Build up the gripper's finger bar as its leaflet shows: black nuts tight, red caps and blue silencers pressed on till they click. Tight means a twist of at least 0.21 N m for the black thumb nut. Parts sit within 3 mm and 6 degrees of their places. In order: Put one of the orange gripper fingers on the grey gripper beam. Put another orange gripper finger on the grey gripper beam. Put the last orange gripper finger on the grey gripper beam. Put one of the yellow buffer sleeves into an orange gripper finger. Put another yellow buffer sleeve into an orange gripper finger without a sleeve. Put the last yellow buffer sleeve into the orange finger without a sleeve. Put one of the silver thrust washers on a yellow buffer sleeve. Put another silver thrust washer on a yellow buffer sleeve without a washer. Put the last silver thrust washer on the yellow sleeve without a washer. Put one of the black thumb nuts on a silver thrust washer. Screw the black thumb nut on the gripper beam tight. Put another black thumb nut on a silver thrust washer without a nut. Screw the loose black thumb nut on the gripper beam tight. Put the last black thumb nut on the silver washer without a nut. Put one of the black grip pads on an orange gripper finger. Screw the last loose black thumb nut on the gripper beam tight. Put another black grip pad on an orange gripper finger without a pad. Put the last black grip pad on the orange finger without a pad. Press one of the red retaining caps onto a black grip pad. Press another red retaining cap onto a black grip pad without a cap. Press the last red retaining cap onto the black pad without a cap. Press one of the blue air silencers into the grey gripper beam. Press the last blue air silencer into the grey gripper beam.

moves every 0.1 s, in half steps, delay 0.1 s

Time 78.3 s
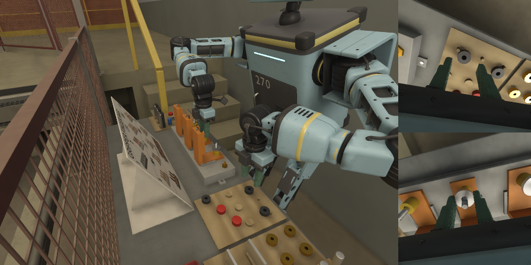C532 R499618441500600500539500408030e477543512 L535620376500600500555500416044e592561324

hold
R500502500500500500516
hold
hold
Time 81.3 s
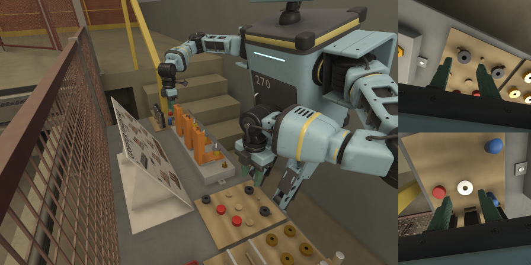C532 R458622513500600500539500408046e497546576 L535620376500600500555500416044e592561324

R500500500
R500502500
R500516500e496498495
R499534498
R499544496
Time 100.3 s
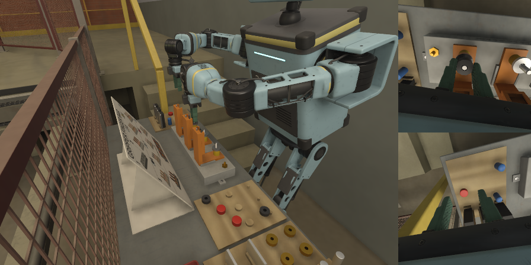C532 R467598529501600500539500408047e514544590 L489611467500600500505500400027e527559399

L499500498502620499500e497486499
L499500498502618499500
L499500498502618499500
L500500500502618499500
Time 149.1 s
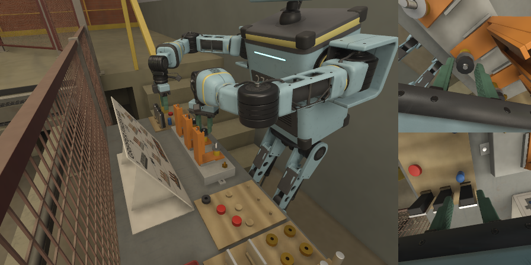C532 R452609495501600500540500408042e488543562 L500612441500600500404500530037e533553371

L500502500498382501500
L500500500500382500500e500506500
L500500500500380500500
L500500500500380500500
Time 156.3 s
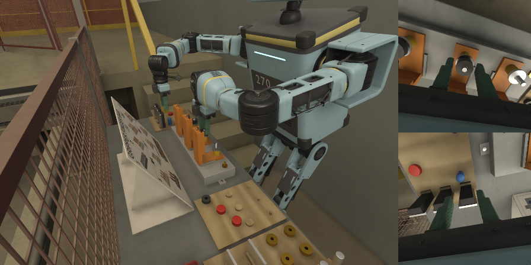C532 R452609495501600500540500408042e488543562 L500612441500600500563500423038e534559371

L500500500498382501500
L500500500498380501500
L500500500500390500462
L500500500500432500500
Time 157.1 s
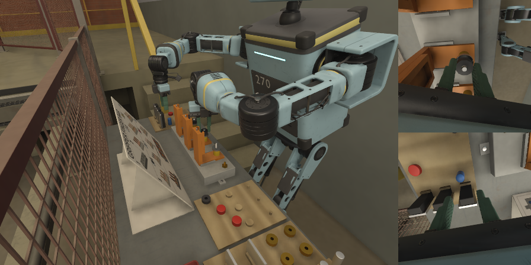C532 R452609495501600500540500408042e488544562 L500612441500600500600500510028e534562372

hold
hold
L504502499500552500500
L504502499500600500500
L502502499500620500500
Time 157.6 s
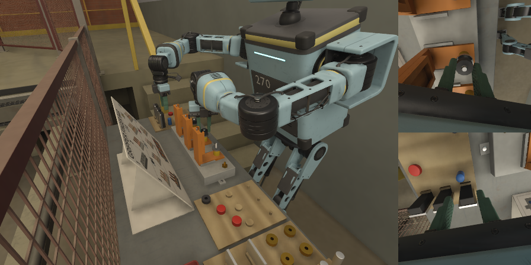C532 R452609495501600500540500408042e488544562 L500612441500600500599500485028e534561372

L502502499500622500500e497482499
L502502499502622499500
L502502499502620499500
L500502500502618499500
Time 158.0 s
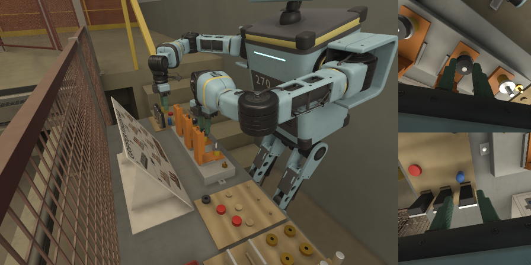C532 R452609495501600500540500408042e488544562 L500612441500600500550500414028e534558371

L501502502502620499500e498486501
L501502502502618499500
L501502502502618499500
L501502502502620499500
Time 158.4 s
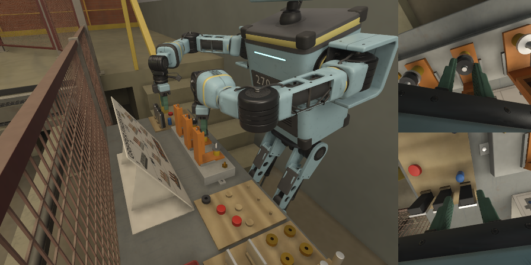C532 R452609495501600500540500408042e488543562 L500612441500600499465499406028e534556371

L501502504504620499500e499490498
L501502504503618497500
L501502504503620497500
L501502504501620497500
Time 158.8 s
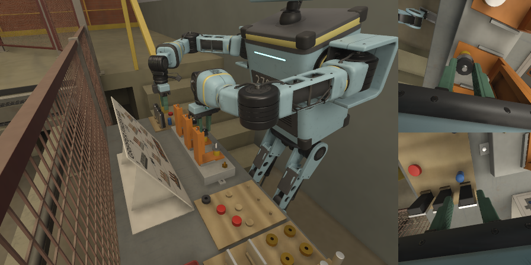C532 R452609495501600500540500408042e488543562 L500612441499600499405499468028e533554371

L501502504501620497500e499492503
L504502505501620497500
L504502505501618497500
L504500505501618497500
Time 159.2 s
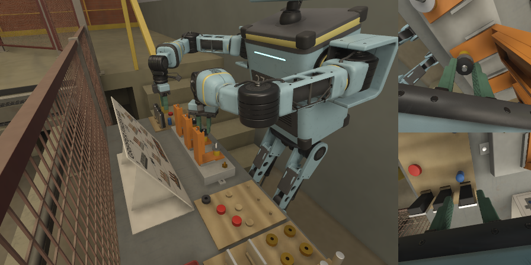C532 R452609495501600500540500408042e488543562 L500613441499600500416499554028e533552371

L504500505501620497500e497492503
L504500505501618497500
L505500502501620497500
L505500502501618497500e499494503
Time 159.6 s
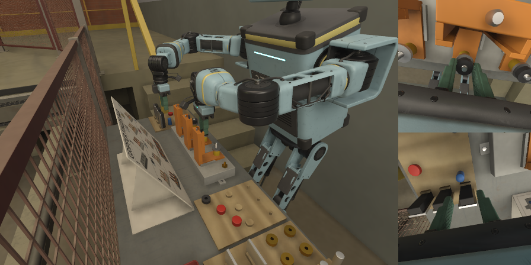C532 R452609495501600500540500408042e488543562 L500613441500600500488500599028e533551371

L505500502502620499500
L505500502502618499500
L505500502501610497515
L504500500501570497510e498494501
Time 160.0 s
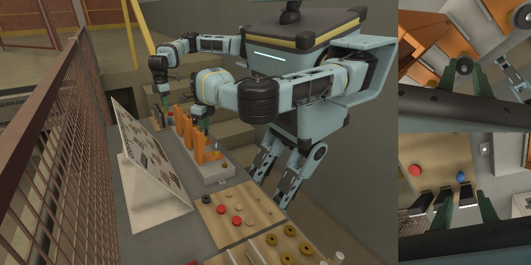C532 R452609495501600500540500408042e488543562 L500613441499600500569501572028e533551372

hold
L500500500500504500500
L498500501500492500500
L500500500500450500500
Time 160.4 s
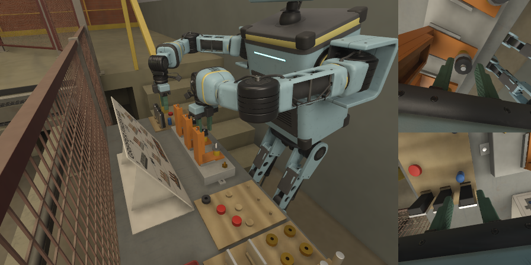C532 R452609495501600500540500408042e488544562 L500613441500600500583500556038e533550372

L500500500500406500500
L500500500498386501500e500502500
L500500500498382501500
L500500500500382500500
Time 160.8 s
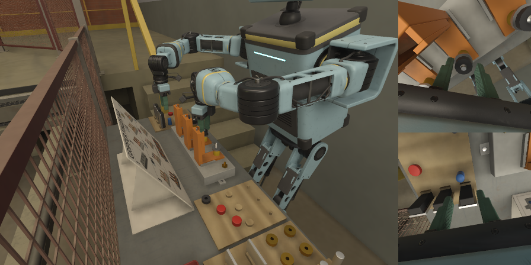C532 R452609495501600500540500408042e488544562 L500613441500600500528500596038e533551371

L500502500500382500500e502504499
L500500500497380499500
L500500500497380499500
L500502500498382501500
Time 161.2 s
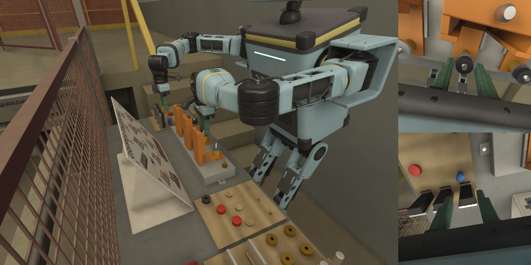C532 R452609495501600500540500408042e488543562 L500613441500600500443500582038e533552372

L500500500498382501500e501504497
L500500500500382500500
L500500500500382500500
L500500500498382501500e500504500
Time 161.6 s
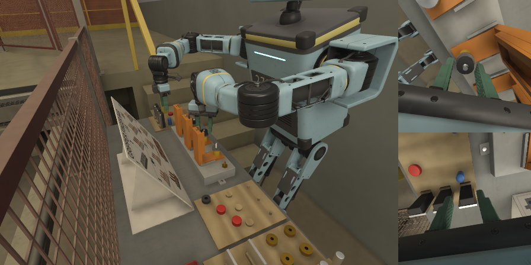C532 R452609495501600500540500408042e488543562 L500613441500600500400500508038e533554371

L500500500498380501500
L500500500500380500500
L500500500500382500500e502508499
L500500500499382498500
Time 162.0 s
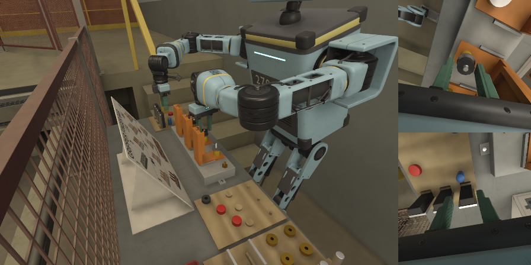C532 R452609495501600500540500408042e488543562 L500613441500600500431500427038e534556371

L500500500497382499500
L500502500498382501500e500508500
L500500500498382501500
L502500499500382500500
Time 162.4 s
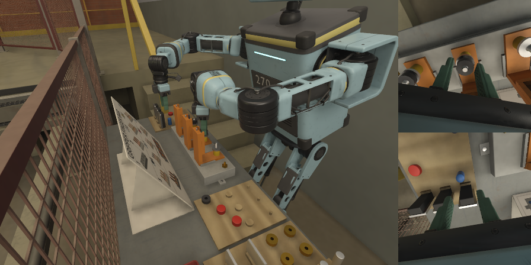C532 R452609495501600500540500408042e488544562 L500613441500600500513500401038e534558372

L500500500500382500500e502510499
L500500500498380501500
L500500500498382501500
L501500502500382500500
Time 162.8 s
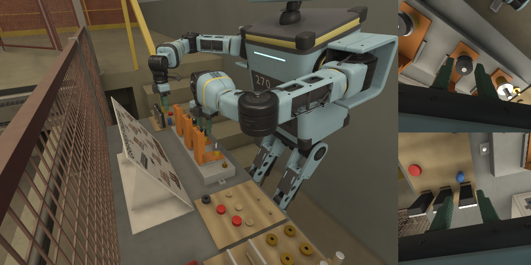C532 R452609495501600500540500408042e488544562 L500613441500600500585500448038e534560372

L500500500500390500500e503510501
L500500500498430501500
L500502500498476501500
L500502500500496500500
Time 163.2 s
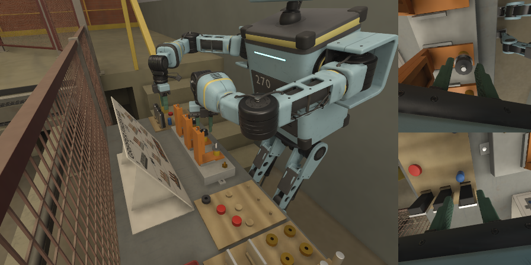C532 R452609495501600500540500408042e488543562 L500613441500600500600500509038e534562372

hold
L500500500500502500500
L500500500500512500500
L500500500500520500462
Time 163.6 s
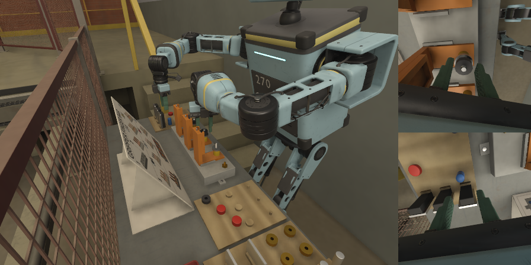C532 R452609495501600500540500408042e488543562 L500613441500600500600500508038e534562372

L500500500500514500500
hold
hold
L503500501500508500500
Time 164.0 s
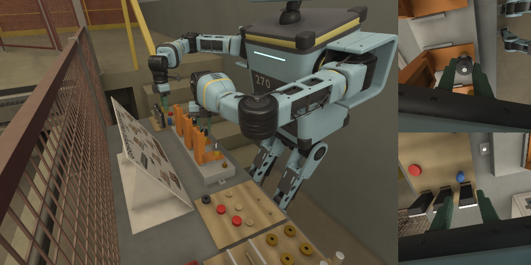C532 R452609495501600500540500408042e488543562 L500613441500600500600500500028e534562372

L503500501502546499500
L503500501501586497500
L503500501502606499500e497484499
L503500501502610499500
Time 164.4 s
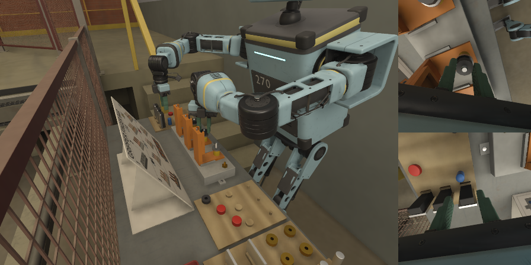C532 R452609495501600500540500408042e488543562 L500613441500600500591500458028e534560372

L503500501502610499500
L503500501502610499500
L503500501502610499500
L501500502502610499500e497486499
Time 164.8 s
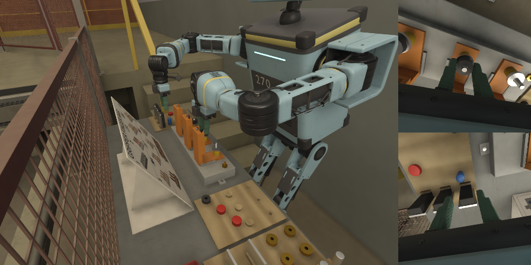C532 R452609495501600500540500408042e488543562 L500613441500600500531500405028e534558371

L501500502502610499500
L501500502502610499500
L501500502502610499500
L501500504501610497500e500488500
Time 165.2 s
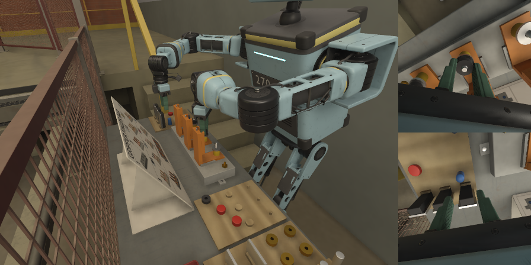C532 R452609495501600500540500408042e488544562 L500613441499600499451499413028e534556371

L501500504501610497500
L501500504503610497500
L501500504503610497500
L503500503501610497500e498492501
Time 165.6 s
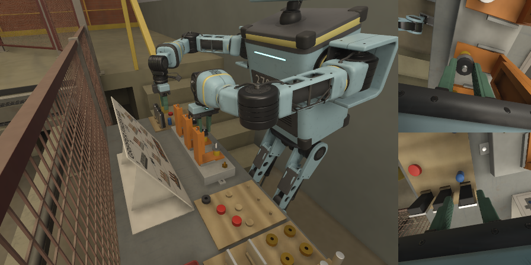C532 R452609495501600500540500408042e488543562 L500613441499600500403499477027e534554371

L503500503501610497500
L503500503501610497500
L503500503501610497500
L503500503501604497500e499490503
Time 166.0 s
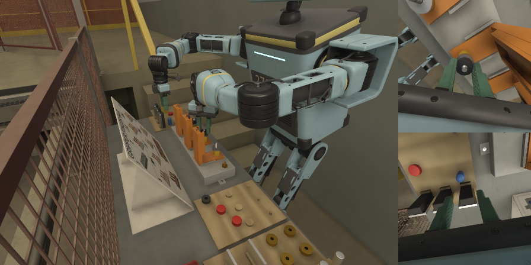C532 R452609495501600500540500408042e488543562 L500613441499600500417500556027e533553371

L503500503501580497500
L503500503502556499500
L503500503500544500500
L503498503500544500500
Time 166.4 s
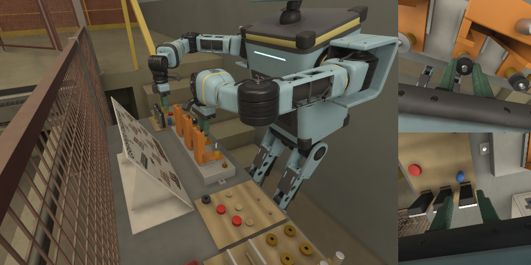C532 R452609495501600500540500408042e488543562 L500613441500600500458500591027e533552371

L503498503502544499500
L503498503502542499500
L503498503502532499500
L500500500500488500500
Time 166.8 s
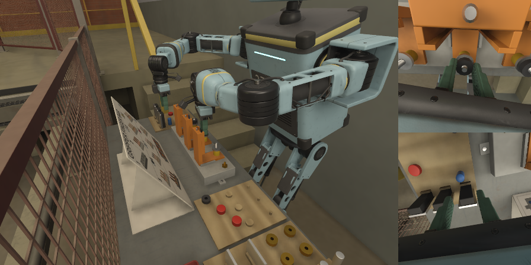C532 R452609495501600500540500408042e488543562 L500613441499600500486500599027e533552371

hold
hold
L500500500500496500500
hold
L500500500500500500500
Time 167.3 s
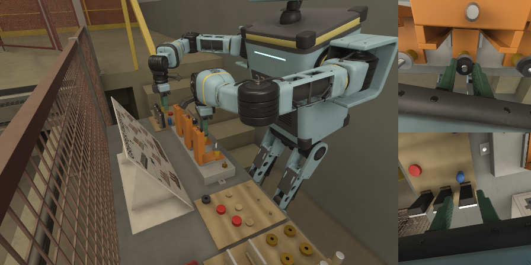C532 R452609495501600500540500408042e488543562 L500613441499600500479500598027e533552371

L500500500500506500500
L500500500500508500500
L500500500500508500500
hold
hold
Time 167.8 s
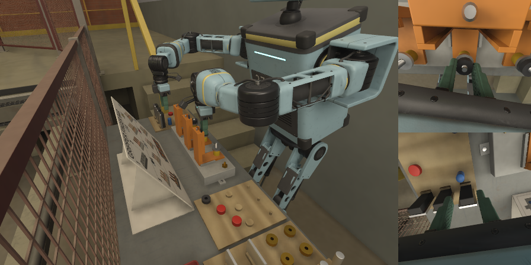C532 R452609495501600500540500408042e488543562 L500613441499600500481500598027e533552371

L500500500500504500515
hold
hold
hold
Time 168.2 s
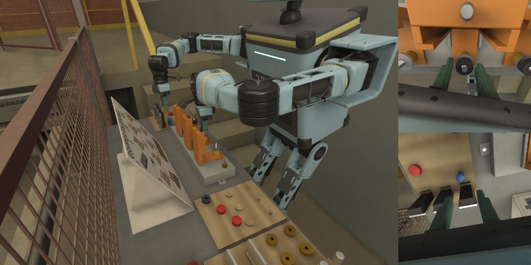C532 R452609495501600500540500408042e488543562 L500613441499600500482500598042e533552371

hold
hold
L500486500
L501470497500498500500
L503454490500490500500
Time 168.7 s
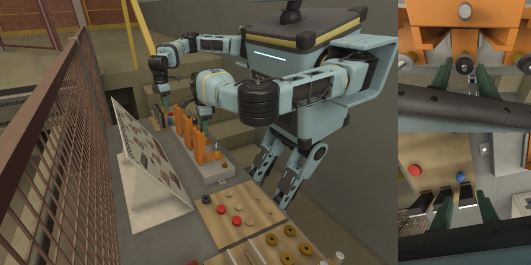C532 R452609495501600500540500408042e488543562 L500611441499600500482500598042e533550371

L507450480500476500500
L515468460500454500500e517478461
L523494442500436500500e527490447
L527508430499422498500e537500439
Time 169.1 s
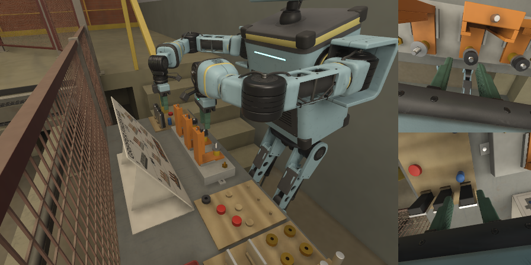C532 R452609495501600500540500408042e488544562 L502603435499600500458500591042e537546363

L528510423499414498500
L530512422500412500500
L533514423499410498500
L530510422497410499500
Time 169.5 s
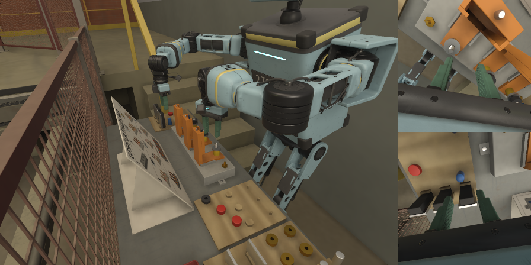C532 R452609495501600500540500408042e488543562 L509606418500600500412500547042e548548349

L528510423497412499500e556500444
L531512424500412500500e562500444
L531512424500410500500e564504450
L524512424497410499500e563506457
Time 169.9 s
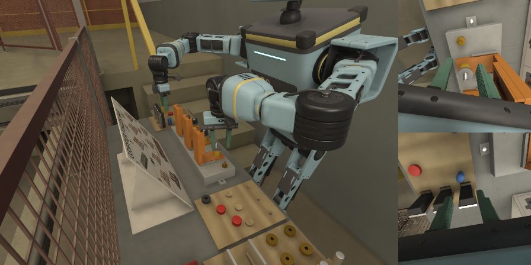C532 R452609495501600500540500408042e488543562 L515608401500600500402500482042e561549336

L517512427497412499500e557506463
L508516433500412500500e551508470
L498518439500412500500e541508478
L485516444498412501500
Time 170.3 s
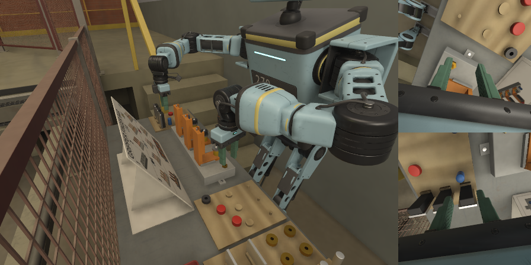C532 R452609495501600500540500408042e488543562 L518611386500600500434500425042e573550330

L477520447497410499500
L467524453499412498500
L455522455498412501500
L445524463498414501500e479508512
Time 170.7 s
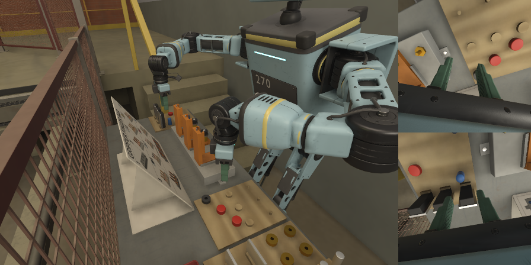C532 R452609495501600500540500408042e488543562 L512615375501600500496500400042e574554330

L441524469498418501500e470508516
L448520477498432501500e472510515
L464516484498454501500e481510512
L479504491499476503500
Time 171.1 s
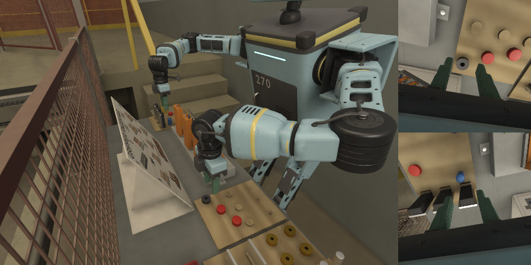C532 R452609495501600500540500408042e488543562 L501620369501600500549500413042e568555333

hold
hold
hold
L495524498
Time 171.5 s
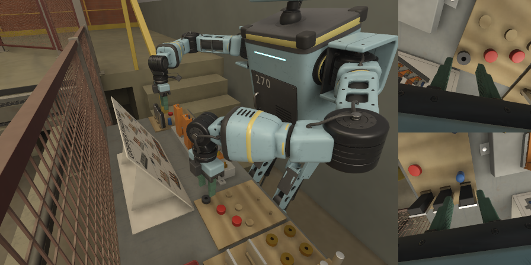C532 R452609495501600500540500408042e488543562 L499620368500600500555500416042e568556333

L492548497
L495554498
L499544498
L500524500
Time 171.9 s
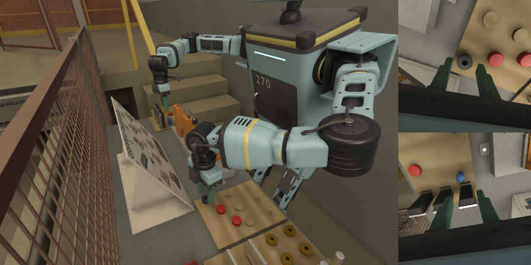C532 R452609495501600500540500408042e488543562 L498629367500600500555500416042e567561335

L500508500
hold
L500500500500500500460
L500500500500500500460
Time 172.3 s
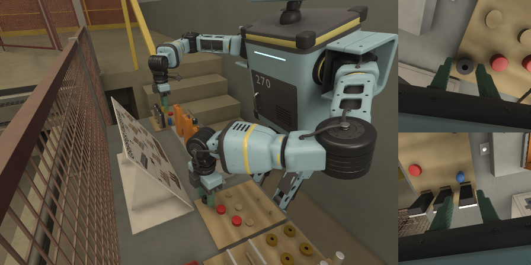C532 R452609495501600500540500408042e488543562 L498631367500600500555500416039e567561335

L500500500500500500461
hold
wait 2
R488524496 L500484500
R479546491500502500500 L501468502
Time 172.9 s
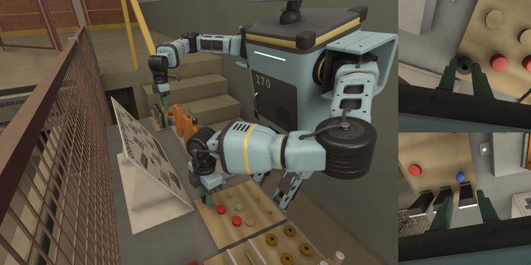C532 R451609495501600500540500408042e487544561 L498631367500600500555500416027e567561335

R484552493 L506458510
R493544498 L518456523e504476494
R500528500 L534458549e504478494
R501508502500500500460 L544464571e501484497
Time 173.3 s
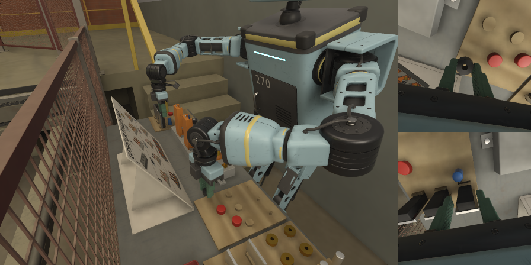C532 R449620494501600501539500408042e486548558 L501622371500600499555500416027e568556333

R503502501500500500460 L547466583
R500498500500500500467 L540460587
L533460590
L522458592
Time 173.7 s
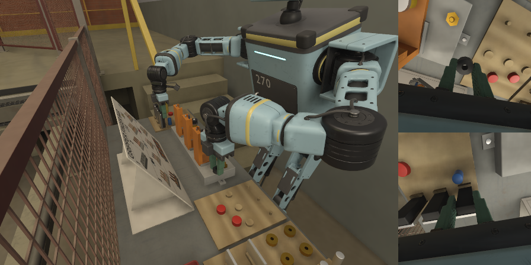C532 R449620494501600501539500408029e486548558 L510614389500600500555500416027e564554335

L512456592
L500456590e442478544
L495464575e448478543
L490474557e460486537
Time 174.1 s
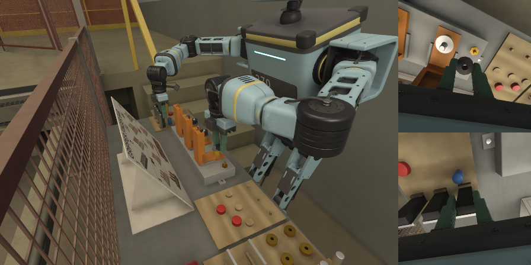C532 R449620494501600501539500408029e486548558 L512605409500600499555499416027e552550344

L492496535e475500525
L494514517e488508513
L497516508
hold
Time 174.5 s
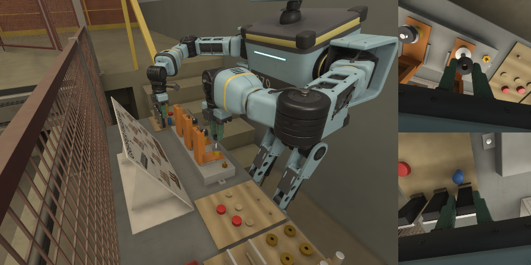C532 R449620494501600501539500408029e486548558 L511605415500600500555499416027e548551348

hold
hold
hold
L499504498
L499510498
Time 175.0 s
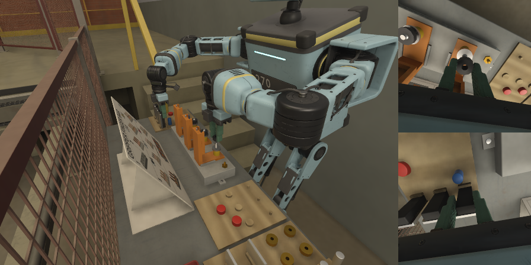C532 R449620494501600501539500408029e486548558 L511605415500600500555500416027e549551348

L502512499
L502512499
L500510500
L500510500
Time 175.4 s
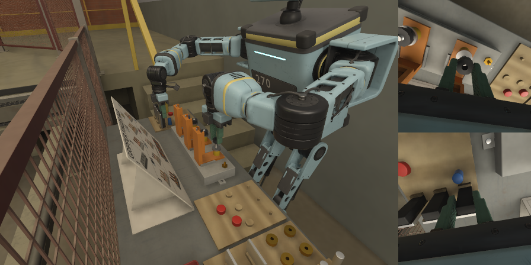C532 R449620494501600501539500408029e486548558 L511608415500600500555500416027e549552348

L500510500
hold
hold
hold
